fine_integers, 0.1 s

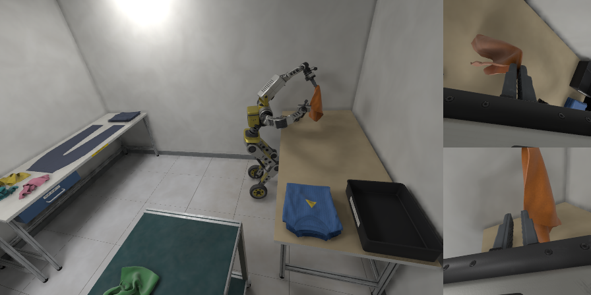R 419 -109 1120, 46 89 0, 89 -46 0, 15. L 526 20 1244, 46 -35 -82, 3 -91 41, 4. Base. Camera -172 -1970 1913, -11 84 -54, 99 5 -13
41899,-10857,111963,-15512,-9450,-15453,1464,52625,1970,124372,26620,1798,6342,421,0,0,0

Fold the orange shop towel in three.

41893,-10855,111964,-15529,-9429,-15470,1464,52653,1988,124404,26609,1841,6339,180,2,5,0
